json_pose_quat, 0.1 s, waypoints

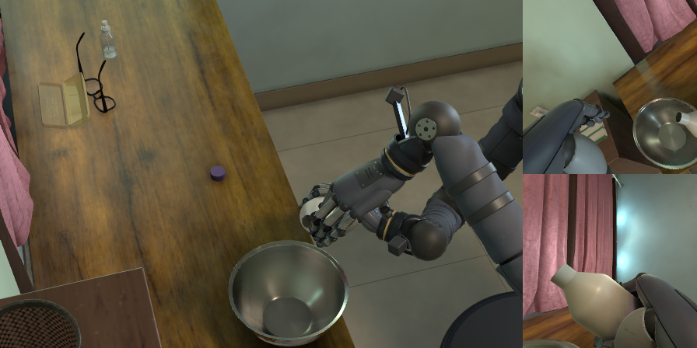R 586 -146 158, 82 -29 -49, 12 -75 65, 28, tips 16 20 122, 21 66 124, 4 60 124, -13 65 121, -28 85 110. L 580 32 353, 0 0 -100, -100 0 0, 96, tips 15 12 123, 21 -106 124, 4 -106 125, -13 -107 122, -28 -104 102. Camera 942 828 1419, -18 -65 -74, -96 27 -1
{"right": {"position": [0.586, -0.146, 0.158], "rotation": [0.281, 0.836, 0.211, 0.422], "gripper": 0.028, "thumb": [0.016, 0.020, 0.122], "index": [0.021, 0.066, 0.124], "middle": [0.004, 0.060, 0.124], "ring": [-0.013, 0.065, 0.121], "little": [-0.028, 0.085, 0.110]}, "left": {"position": [0.580, 0.032, 0.353], "rotation": [0.000, 0.707, -0.707, 0.000], "gripper": 0.096, "thumb": [0.015, 0.012, 0.123], "index": [0.021, -0.106, 0.124], "middle": [0.004, -0.106, 0.125], "ring": [-0.013, -0.107, 0.122], "little": [-0.028, -0.104, 0.102]}}

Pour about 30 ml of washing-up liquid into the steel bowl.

{"right": {"position": [0.594, -0.143, 0.160], "rotation": [0.301, 0.840, 0.236, 0.384], "gripper": 0.013, "thumb": [0.018, 0.048, 0.116], "index": [0.020, 0.047, 0.119], "middle": [0.004, 0.053, 0.121], "ring": [-0.012, 0.059, 0.119], "little": [-0.027, 0.086, 0.110]}, "left": {"position": [0.580, 0.031, 0.352]}}
